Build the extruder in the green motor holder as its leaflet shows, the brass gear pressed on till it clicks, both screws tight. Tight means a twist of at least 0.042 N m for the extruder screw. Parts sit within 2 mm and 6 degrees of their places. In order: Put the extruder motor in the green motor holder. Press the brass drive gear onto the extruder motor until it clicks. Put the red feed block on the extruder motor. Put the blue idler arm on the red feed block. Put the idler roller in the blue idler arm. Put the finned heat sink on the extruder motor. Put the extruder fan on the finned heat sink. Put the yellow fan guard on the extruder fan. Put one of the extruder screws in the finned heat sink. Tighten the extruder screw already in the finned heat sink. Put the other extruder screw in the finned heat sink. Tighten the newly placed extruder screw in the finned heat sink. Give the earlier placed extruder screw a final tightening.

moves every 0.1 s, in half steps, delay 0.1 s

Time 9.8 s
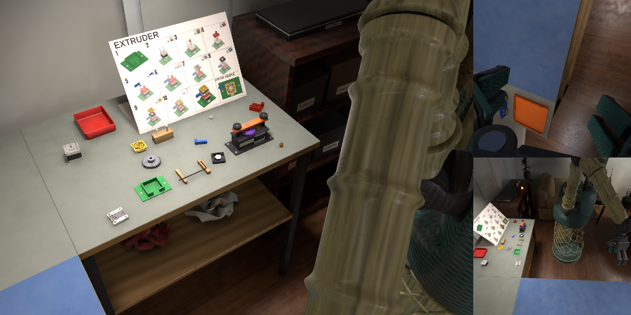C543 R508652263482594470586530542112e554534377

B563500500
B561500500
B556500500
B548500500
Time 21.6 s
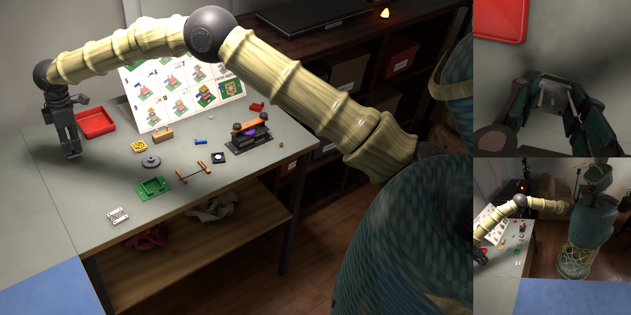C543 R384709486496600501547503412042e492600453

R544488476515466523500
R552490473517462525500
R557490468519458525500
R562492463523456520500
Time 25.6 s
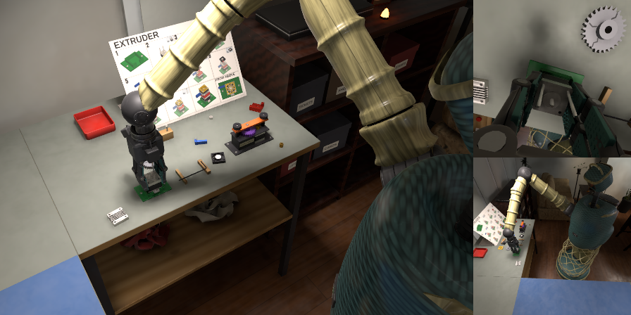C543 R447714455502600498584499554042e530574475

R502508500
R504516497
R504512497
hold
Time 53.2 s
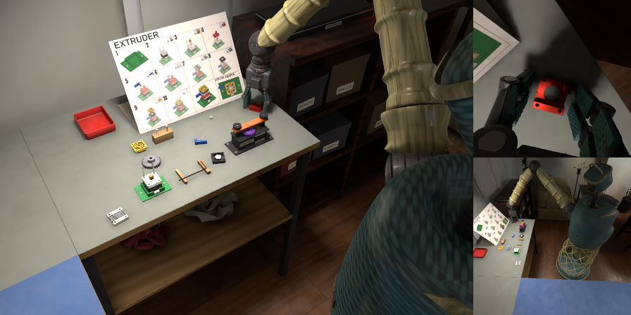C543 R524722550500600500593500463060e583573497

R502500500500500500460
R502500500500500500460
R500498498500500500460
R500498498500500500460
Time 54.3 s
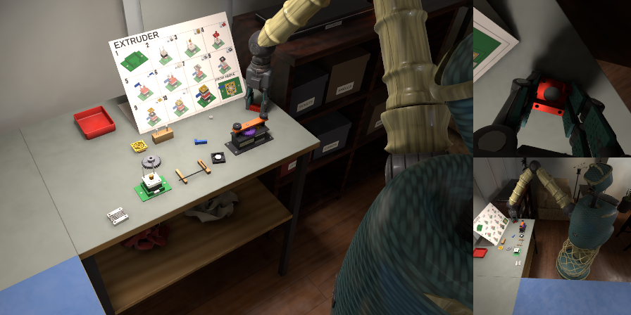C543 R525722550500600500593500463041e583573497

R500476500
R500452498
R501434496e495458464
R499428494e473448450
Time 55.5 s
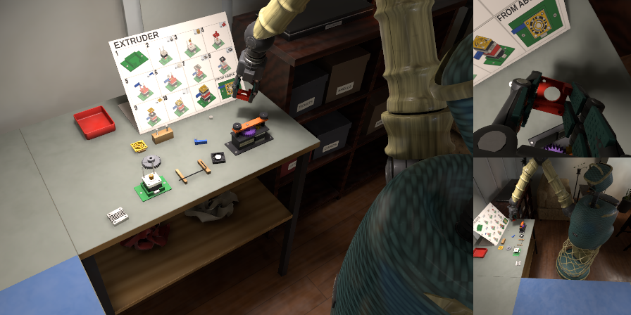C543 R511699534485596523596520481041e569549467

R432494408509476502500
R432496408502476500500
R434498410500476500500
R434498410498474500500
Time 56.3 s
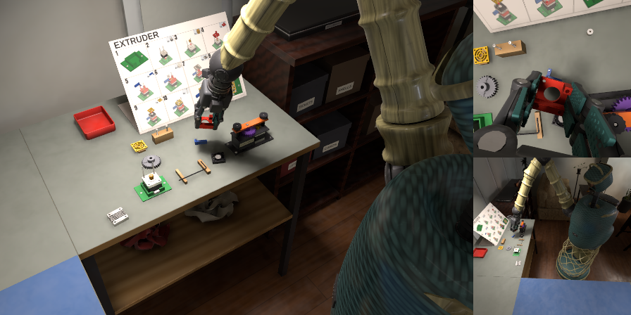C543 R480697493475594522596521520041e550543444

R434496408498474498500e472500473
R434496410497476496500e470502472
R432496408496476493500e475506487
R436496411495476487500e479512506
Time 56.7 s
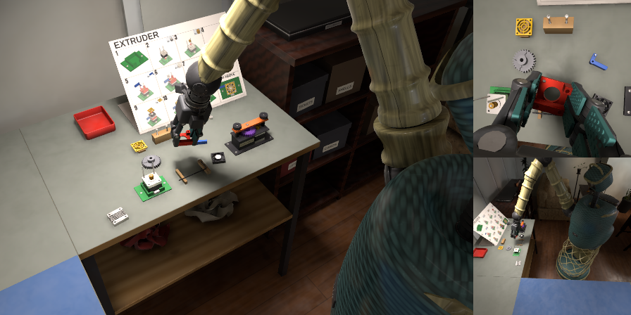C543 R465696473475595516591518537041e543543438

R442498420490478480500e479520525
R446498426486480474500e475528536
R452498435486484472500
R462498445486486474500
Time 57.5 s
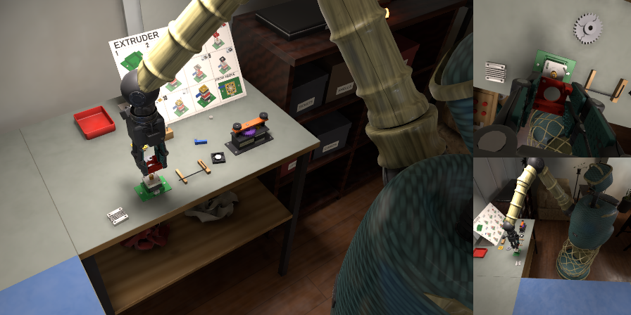C543 R449696451501600500584499555041e532552446

hold
hold
R500500500500500498500
hold
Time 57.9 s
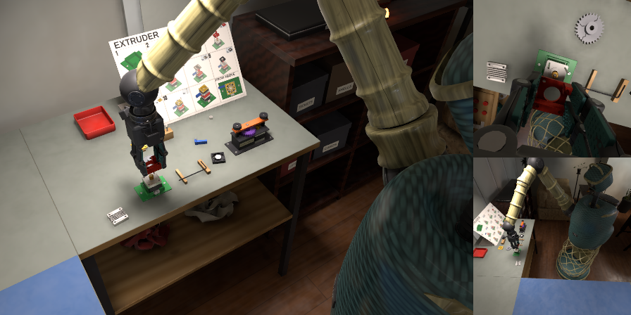C543 R449696451501600500584499555041e532553447

R495504507
R488510519
R486516521
R492514512
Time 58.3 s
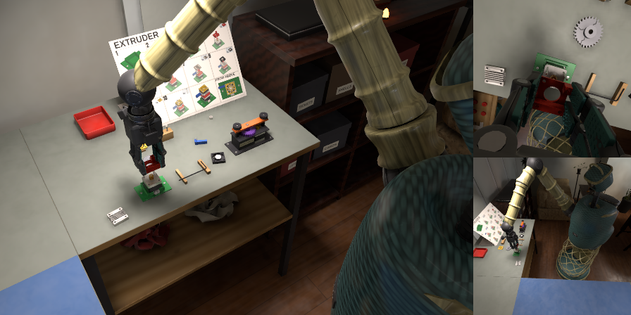C543 R447698454502600500584499555041e530555449

R500512500
R504510497
R504510497
hold
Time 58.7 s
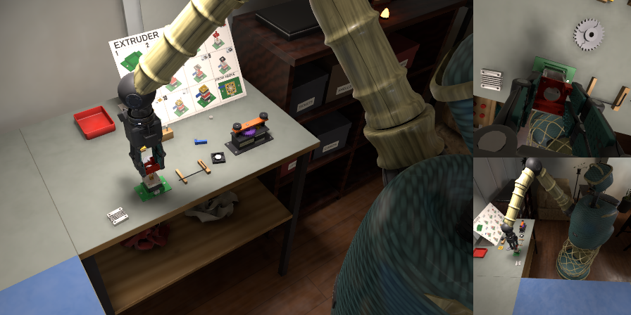C543 R447700454502600500584499555041e529556449

hold
hold
R500514500
R500532500
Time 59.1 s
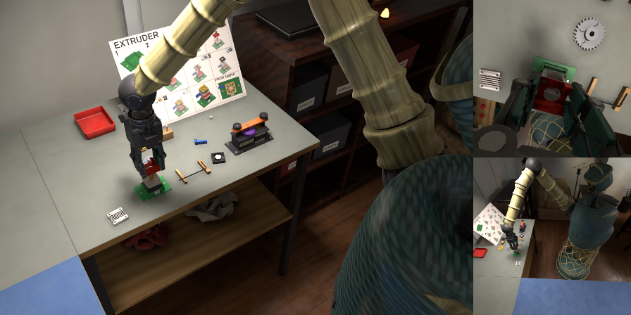C543 R447701454502600500584499555041e528557449

R500540500
R500538498
R500532498
R500522500
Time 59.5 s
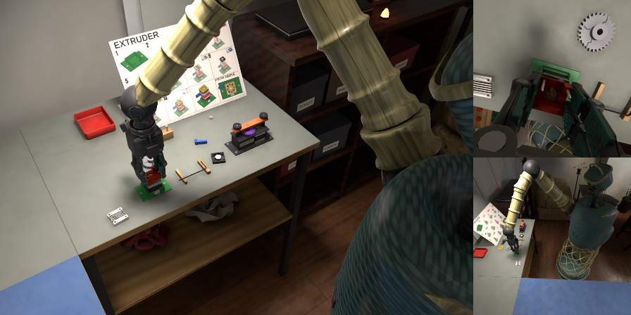C543 R447710454502600500584499555041e523561450

R502512500
hold
hold
R502502500
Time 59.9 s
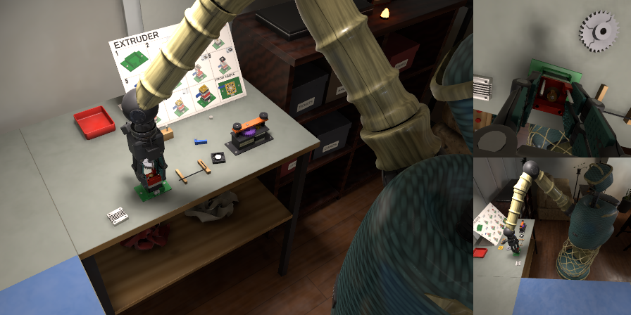C543 R447710454501600500584500555041e523561450

R502500500500502498514
hold
R500498500
hold
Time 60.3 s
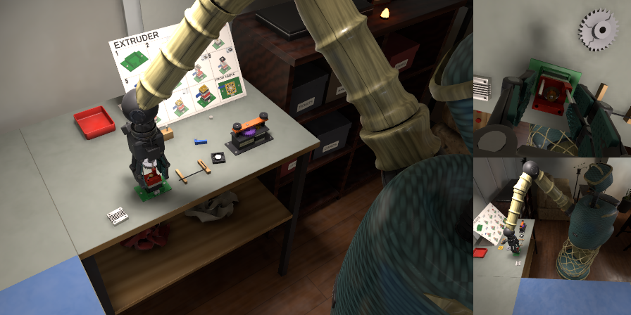C543 R447710454502600500584499554056e523561450

hold
hold
R500478498
R500452498
R502434500e534466489
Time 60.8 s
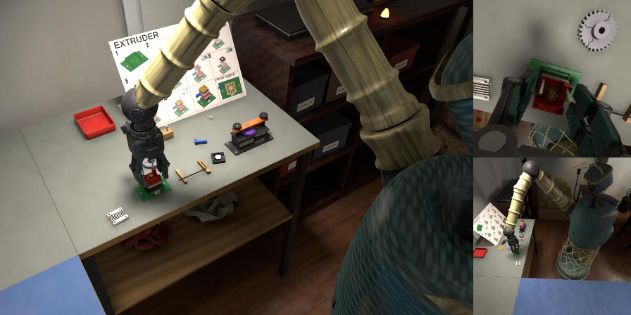C543 R447707454502600499584499554056e526559450

R502428502500504502500e538464484
R506438507503520504500e535464474
R509456512503538505473
R513480516504554509500
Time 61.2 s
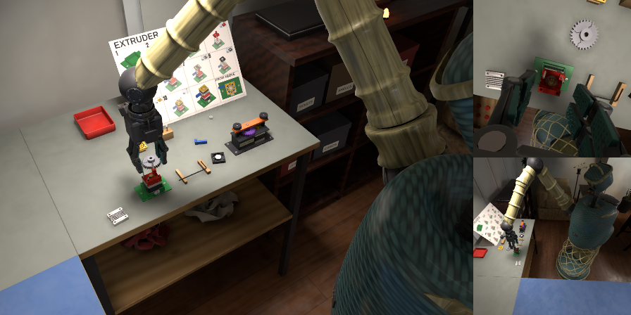C543 R448694455499600501589500545056e533551445

R516498519502566512500
R519508523501572514500
R517510525501572514500
R519510525499572516500
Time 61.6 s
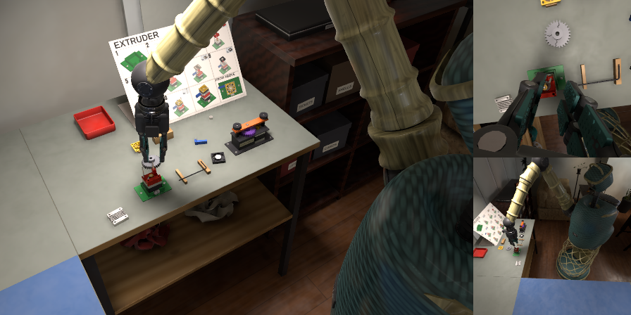C543 R451693459492600504600508503029e534547437

R519510523497574517500e491490447
R521510522495574517500e490492453
R519510523494572520500e493494465
R519508525492570520500
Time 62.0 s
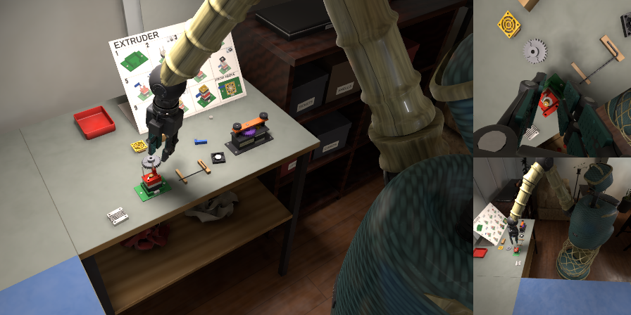C543 R456695464483598509584519450029e532545426

R522510526490570520500
R521510524490572520500
R519508525488572519500
R521508522485572517500
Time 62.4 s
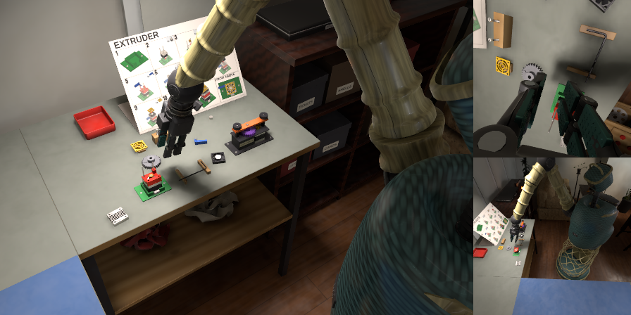C543 R460698470474595515536524410029e531544423

R521510524483572516500
R521512524481572514500
R521510524481572514500
R521510524481572514500
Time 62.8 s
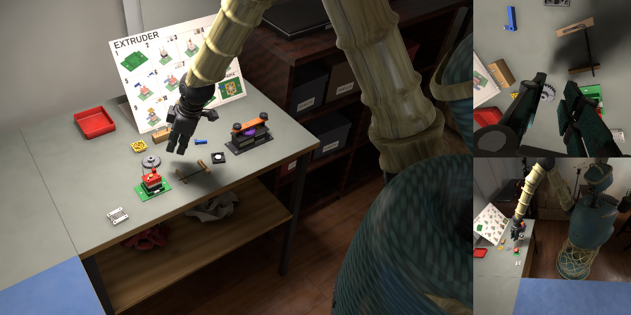C543 R464700475471594517487514402029e531545424

R521510524480572512500
R521510524480572512500
R521510522480572512500e487506495
R523510524481572514500e487508497
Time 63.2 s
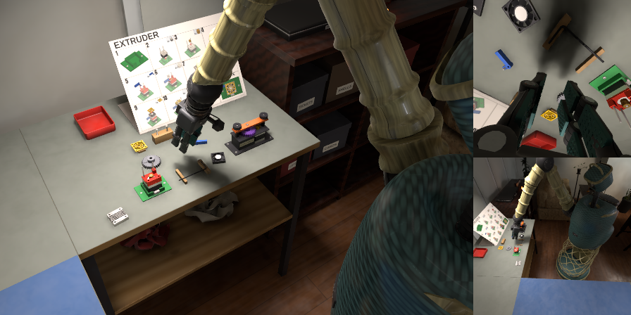C543 R469702480472594519437496423029e530546425

R523510524481572514500e487508499
R523510524481572514500
R521510522481570514500
R521512524481572514500
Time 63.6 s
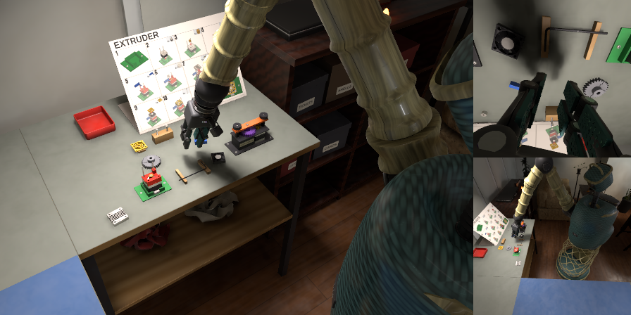C543 R474704485472594520407479469029e527547425

R521512524482572514500
R521510522482572514500e477512488
R521510522481572516500e475514489
R521510524483572516500e476514491
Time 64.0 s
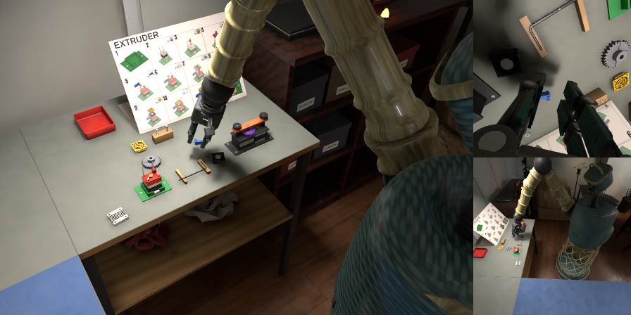C543 R478707490474594521408469525029e524549425

R521510524483572516500e478514492
R521510524483572516500
R521510522483570516500
R519508521485566515500
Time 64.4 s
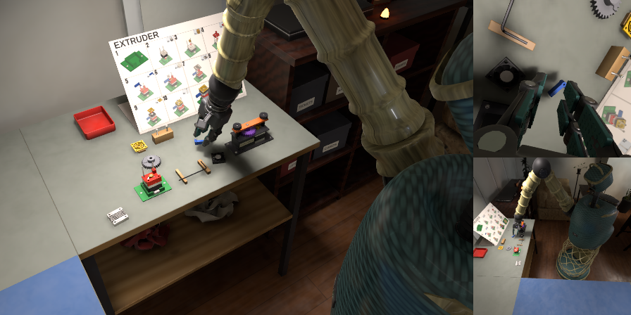C543 R484709496475594523446467577029e518553423

R518508519486558513500e486512503
R515506513490544510500e488510502
R508504509493530508500e495506503
R505502505497516505500
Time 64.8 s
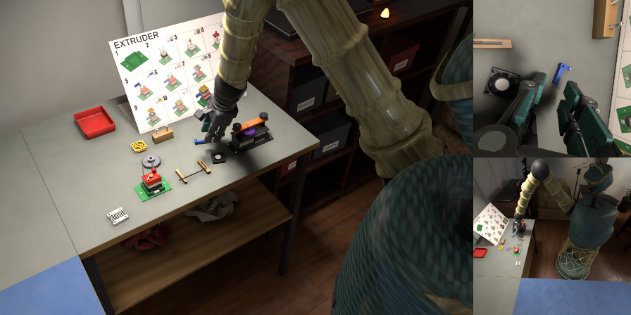C543 R487711500475594524483472594029e516555424

R502500502
hold
hold
R492502502495500495500
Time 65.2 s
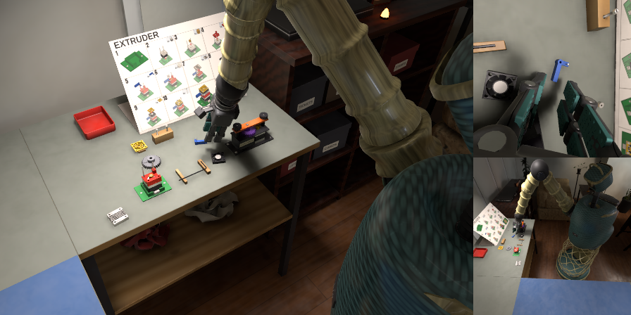C543 R487711500475594524488472595029e516555425

R491508506490500490500e451532471
R489516506485500485500e430552459
R487518507482502481500e422566457
R487518507481502479500e425570465
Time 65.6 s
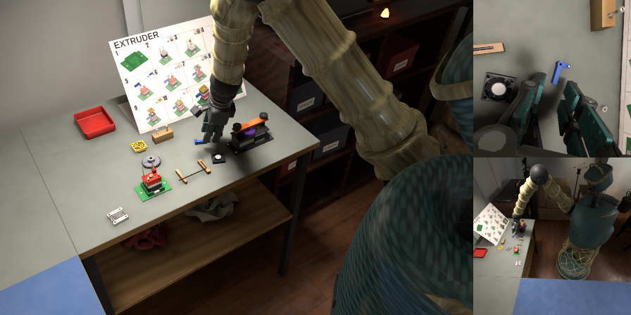C543 R485713502483597515486482597029e503565417

R485516507482502481500e438564478
R489518506484502483500
R491520504487500484500
R495524503492500491500
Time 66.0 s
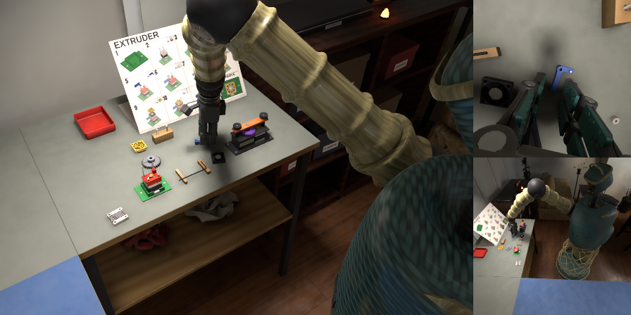C543 R483717503498600503486497599029e492578414

R498526500
R500518500500500500500
hold
hold
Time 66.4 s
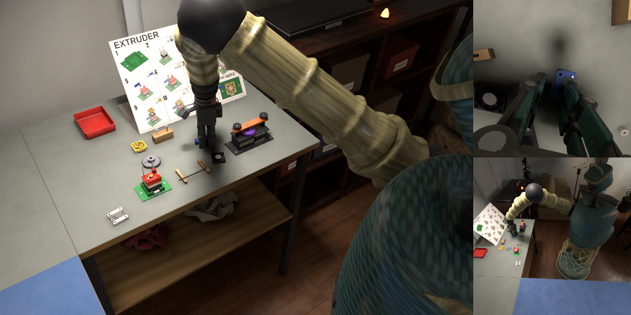C543 R483720504500600500486500599028e490580416

R500502500500500500500
R500496498
R500494498
hold
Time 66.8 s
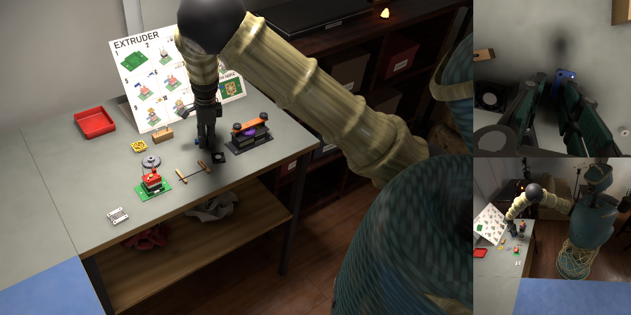C543 R483720504500600500486501599029e490580416

R502498500
hold
hold
hold
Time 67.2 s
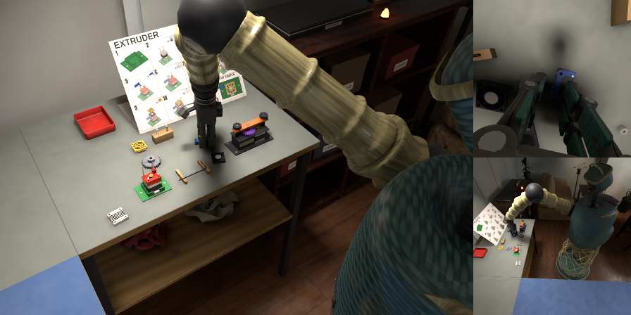C543 R483719504500600500486500599029e490580416

R500500500
R502502502
hold
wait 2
R500500500500500500472
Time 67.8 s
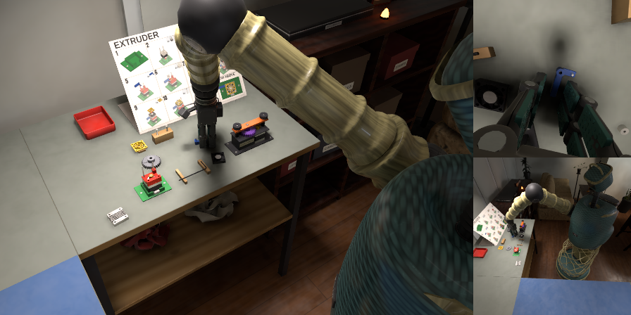C543 R483720504500600500486500599029e490580416

R500500500
hold
hold
hold
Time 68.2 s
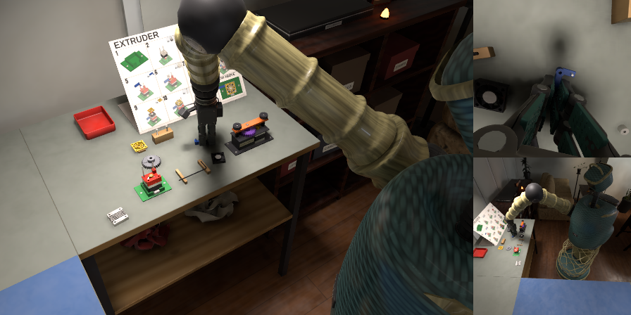C543 R483720504500600500486500599007e490580416

hold
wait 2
R500478498
R500456498
R500436498500496502500
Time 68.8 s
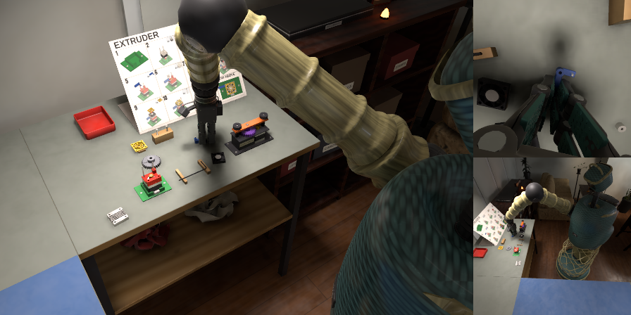C543 R483716504500600500486500599007e492578414

R495432495502490502500
R487446488505476505500e524464468
R479466478508462509500e532458479
R474478473513450512500
